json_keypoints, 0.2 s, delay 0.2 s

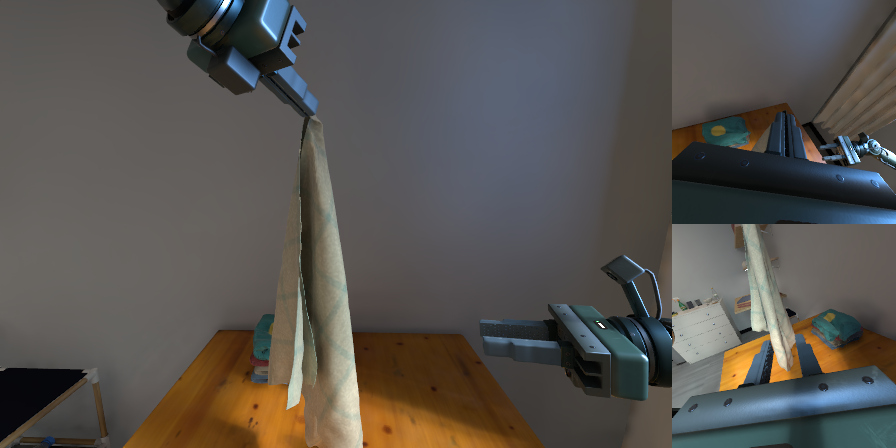R 442 -197 1062, 37 92 -14, 93 -37 0, 32. L 491 38 1350, 73 -53 -43, -58 -81 2, 2. Base. Head 0 10. Camera 122 0 1264, 98 0 -18, 0 -100 0
{"right": {"points": [397.8, -307.0, 1078.5, 418.2, -187.0, 1062.3, 466.3, -206.5, 1062.2]}, "left": {"points": [402.9, 101.7, 1401.3, 484.2, 28.9, 1350.2, 497.0, 46.7, 1349.9]}, "base": [0.0, 0.0, 0.000], "head": [-0.002, 0.176]}

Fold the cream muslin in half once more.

{"right": {"points": [393.2, -296.5, 1070.6, 418.7, -177.7, 1053.5, 465.9, -199.1, 1053.6]}, "left": {"points": [399.8, 70.9, 1401.8, 495.2, 18.2, 1350.2, 504.0, 39.3, 1350.0]}, "base": [-0.1, 0.2, 0.000]}
